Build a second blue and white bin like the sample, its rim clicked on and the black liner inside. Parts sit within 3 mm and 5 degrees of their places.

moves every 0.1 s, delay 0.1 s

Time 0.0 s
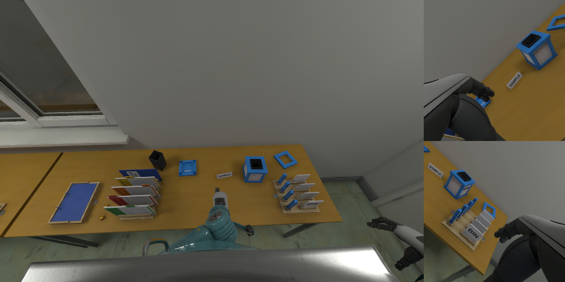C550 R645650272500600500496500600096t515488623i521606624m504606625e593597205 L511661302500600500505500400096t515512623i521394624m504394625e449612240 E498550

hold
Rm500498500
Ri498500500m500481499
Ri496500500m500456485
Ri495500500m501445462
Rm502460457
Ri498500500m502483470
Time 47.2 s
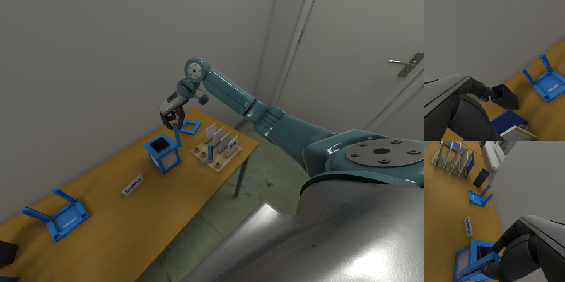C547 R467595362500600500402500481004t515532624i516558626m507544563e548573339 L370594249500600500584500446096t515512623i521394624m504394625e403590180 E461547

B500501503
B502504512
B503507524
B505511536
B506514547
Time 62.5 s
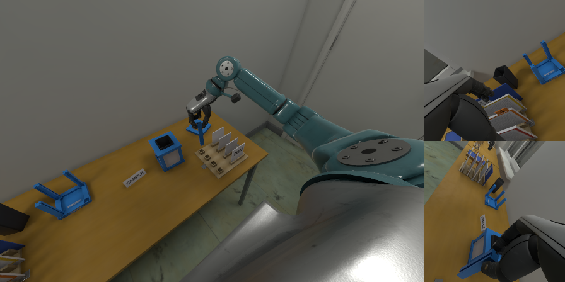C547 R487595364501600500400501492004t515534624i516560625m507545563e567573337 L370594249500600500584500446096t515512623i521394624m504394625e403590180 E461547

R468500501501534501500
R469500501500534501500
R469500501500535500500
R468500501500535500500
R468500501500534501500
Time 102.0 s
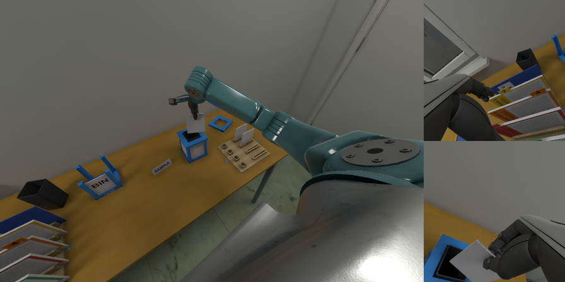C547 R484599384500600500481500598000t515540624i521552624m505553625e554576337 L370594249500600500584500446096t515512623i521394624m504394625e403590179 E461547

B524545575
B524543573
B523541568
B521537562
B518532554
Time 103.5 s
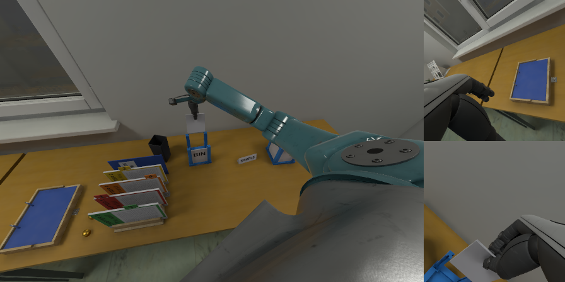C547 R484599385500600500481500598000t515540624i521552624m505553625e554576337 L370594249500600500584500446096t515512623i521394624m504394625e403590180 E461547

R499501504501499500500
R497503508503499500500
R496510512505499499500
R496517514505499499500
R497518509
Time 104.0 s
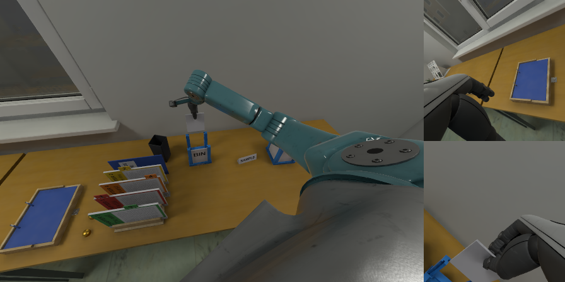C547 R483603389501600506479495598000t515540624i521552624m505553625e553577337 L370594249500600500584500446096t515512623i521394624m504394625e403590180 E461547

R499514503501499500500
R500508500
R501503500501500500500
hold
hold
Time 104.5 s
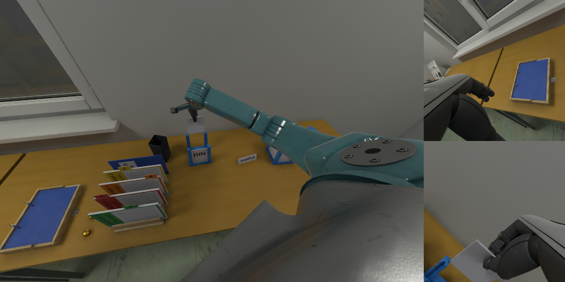C547 R482607390501600507479493597000t515540624i521552624m505553625e553578336 L370594249500600500584500446096t515512623i521394624m504394625e403590180 E461547

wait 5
R500501501
R500502501
R500504500
R500505499500501500500t505540475i498475485m500482489
R500505500
R500504500
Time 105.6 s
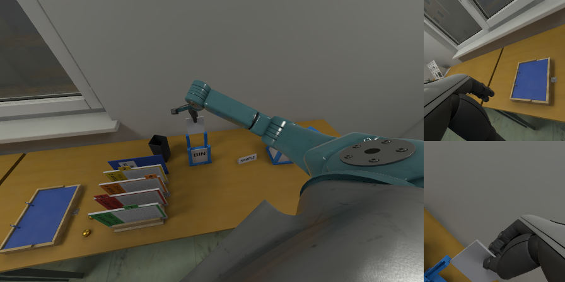C547 R482609390501600507479493598000t515540624i521552624m505553625e553579335 L370594249500600500584500446096t515512623i521394624m504394625e403590180 E461547

R500503500
hold
hold
hold
R500504500
R500508500
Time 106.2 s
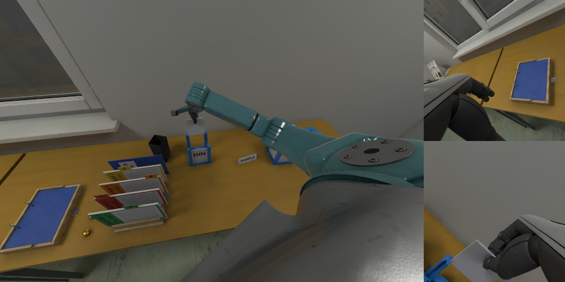C547 R482610390501600507479493598000t515540624i521552624m504553625e553579335 L370594249500600500584500446096t515512623i521394624m504394625e403590180 E461547

R500515500
R500520500
R500525499
R500528499
R500529500500499501500
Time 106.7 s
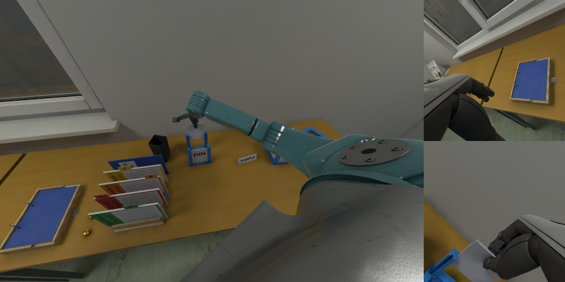C547 R482620390501600507479493598000t515540624i521552624m504553625e554583332 L370594249500600500584500446096t515512623i521394624m504394625e403590180 E461547

R500529500
R500526500
R500523499
R500517500
R500511500
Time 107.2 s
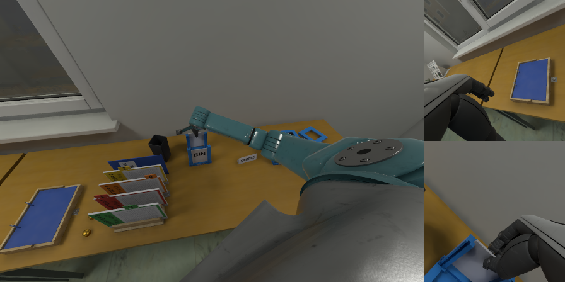C547 R482634390500600507479493597000t515540624i521552624m504553625e553587329 L370594249500600500584500446096t515512623i521394624m504394625e403590180 E461547

hold
R500501500
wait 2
Rt502522490i499487494m500491495
Rt500499500i500499500m500499500
Ri500501500m500501500
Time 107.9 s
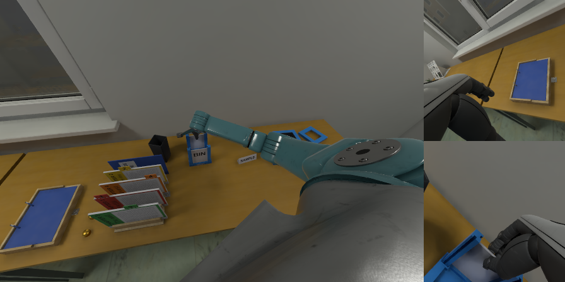C547 R482636390500600507479493597000t515540624i522553625m504553625e553587329 L370594249500600500584500446096t515512623i521394624m504394625e403590180 E461547

Rt500499500i499502500m501502500
Rt500500499i500502500m500502500
Rt500498500i500502500m500503500
Rt500492500i500509500m500509500
Rt500489500i500511500m500511499
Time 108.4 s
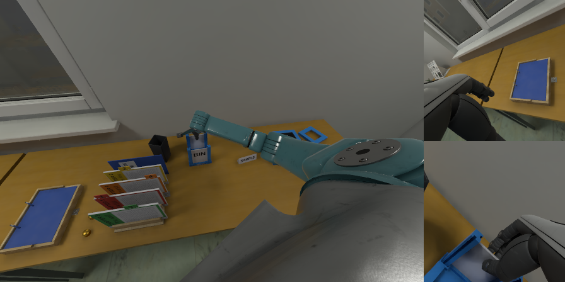C547 R482636390500600507479493597005t515536624i522556625m504557626e553587329 L370594249500600500584500446096t515512623i521394624m504394625e403590180 E461547

Rt500492501m500509500
Rm500504500
Rt500499500
hold
R500497500e501496503
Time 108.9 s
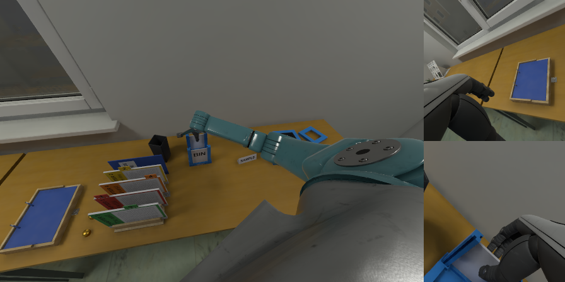C547 R482636390500600507479493597024t515527624i522567625m504567625e553587329 L370594249500600500584500446096t515512623i521394624m504394625e403590180 E461547

R500491500
R500480500499500500500
R500468500497500500500
R501460500496499500500
R503459500496496500500
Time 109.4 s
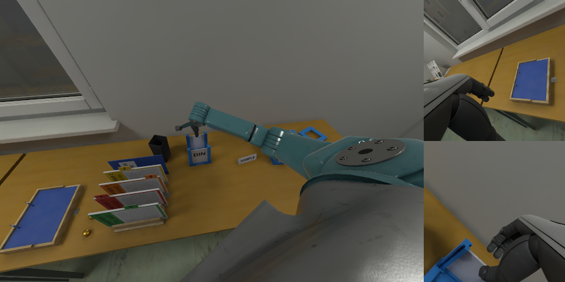C547 R482623390500600504478496598025t515527624i522567625m504567625e554583332 L370594249500600500584500446096t515512623i521394624m504394625e403590180 E461547

R507467498496491500500
R512481495497484500500
R518491492499478500500
R522497490500472500500
R523500490500472500500
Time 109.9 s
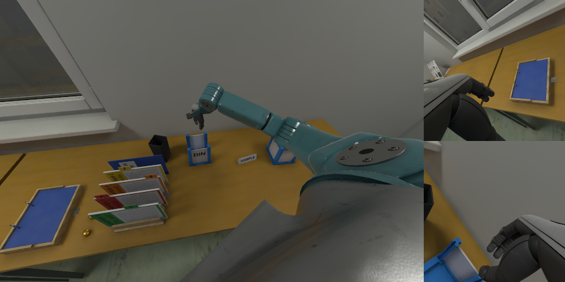C547 R490614387500600501448500585025t515527624i522567625m504567625e568577334 L370594249500600500584500446096t515512623i521394624m504394625e403590180 E461547

R520501492499475500500
R514500494499481500500
R509500496500488500500
R505500498500494500500
hold
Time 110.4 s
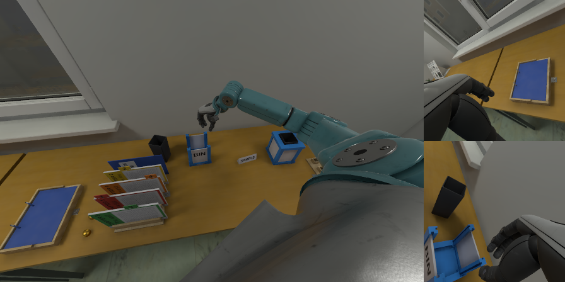C547 R497614384500600500425500566025t515527624i522567625m504567625e578572333 L370594249500600500584500446096t515512623i521394624m504394625e403590180 E461547

R501500500
R501500500500500500500
hold
hold
B499498497
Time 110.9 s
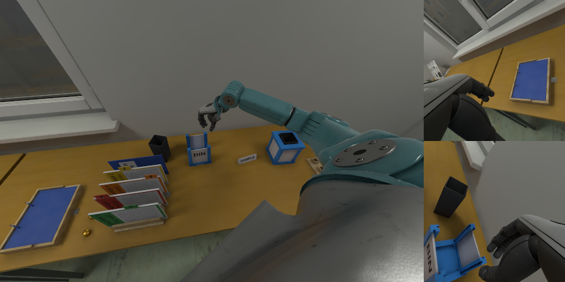C547 R497614384500600500425500566025t515527624i522567625m504567625e578572333 L370594249500600500584500446096t515512623i521394624m504394625e403590180 E461547

B498493489
B496486477
B494480464
B492473453
B490468444
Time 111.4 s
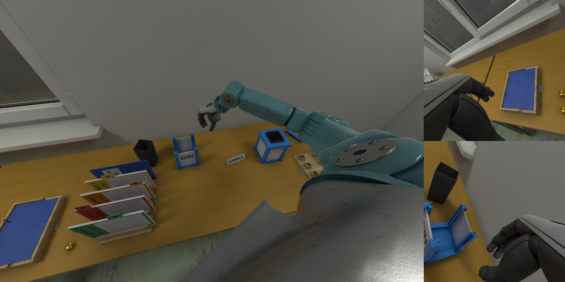C547 R497614384500600500425500566025t515527624i522567625m504567625e579572333 L370594249500600500584500446096t515512623i521394624m504394625e404590180 E461547

B488464436
B486460430
B485458426
B485457424
B485458424
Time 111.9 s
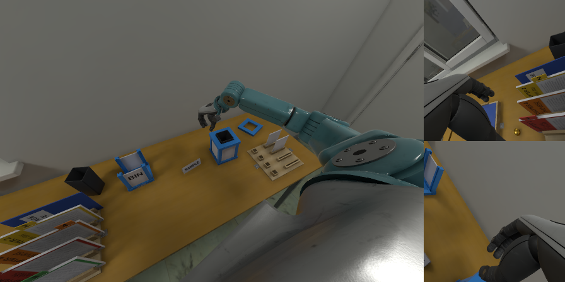C547 R497614384500600500425500566025t515527624i522567625m504567625e578572333 L370594249500600500584500446096t515512623i521394624m504394625e403590180 E461547

B486459427
B487461432
B488464438
B490469445
B492475455
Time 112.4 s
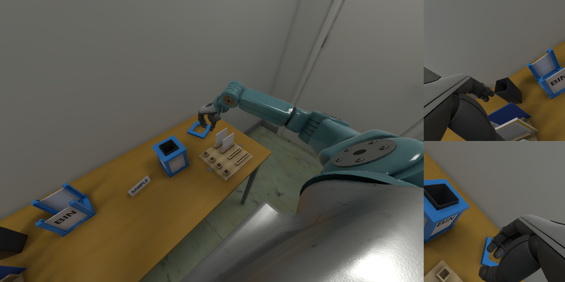C547 R497614384500600500425500566025t515527624i522567625m504567625e578572333 L369594249500600500584500446096t515512623i521394624m504394625e403590179 E461547

B494481466
B496488478
B499494490
hold
hold
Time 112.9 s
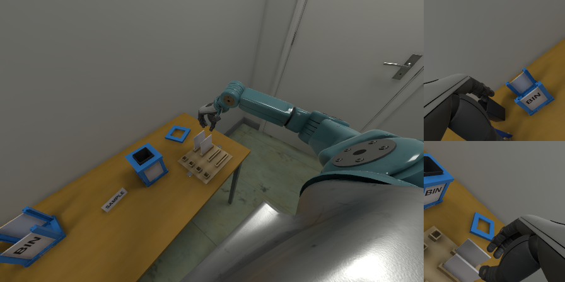C547 R497614384500600500425500566025t515527624i522567625m504567625e578572333 L370594249500600500584500446096t515512623i521394624m504394625e403590180 E461547

hold
hold
hold
hold
R499507501
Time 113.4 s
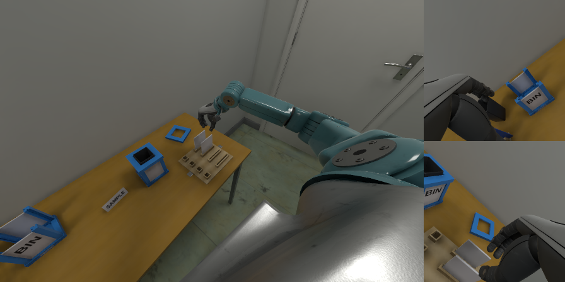C547 R497614384500600500425500566025t515527624i522567625m504567625e578572333 L370594249500600500584500446096t515512623i521394624m504394625e403590180 E461547

R498515502
R497528503500499500500
R496538504
R497541503
R498536502500500500500
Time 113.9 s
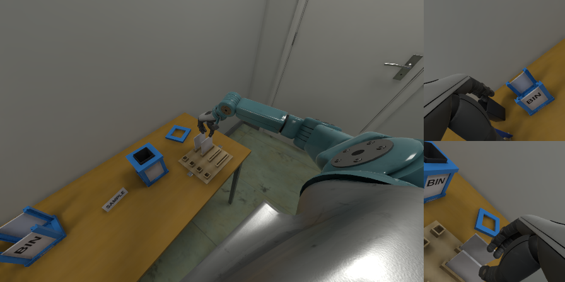C547 R495629385500600500424500565025t515527624i522567625m504567625e575578331 L370594249500600500584500446096t515512623i521394624m504394625e403590180 E461547

R500527501
R501519500
R500510500
hold
hold
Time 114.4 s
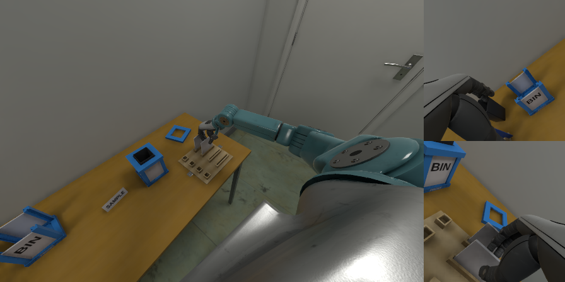C547 R495638386500600500424500565025t515527624i522567625m504567625e573581329 L370594249500600500584500446096t515512623i521394624m504394625e403590180 E461547

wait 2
Rt500502500i500499500m500497500
Rt500504500i500496500m500495500
Rt500504500
Rt500504500i500496500m500495500
Rt500503500i500496500m500495500
Rt500503500i500496500m500495500
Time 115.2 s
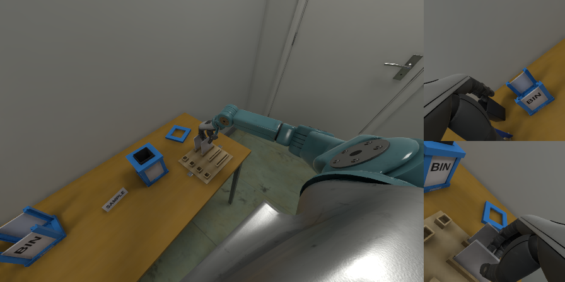C547 R495637386500600500424500565015t515532624i522562625m504560625e573581329 L370594249500600500584500446096t515512623i521394624m504394625e403590180 E461547

Rt500503500i500496500m500495500
Rt500504500i500496500m500495500
Ri500496500m500495500
Rt499504500i500496500m500496500
Rt499500500i499495500m500499500
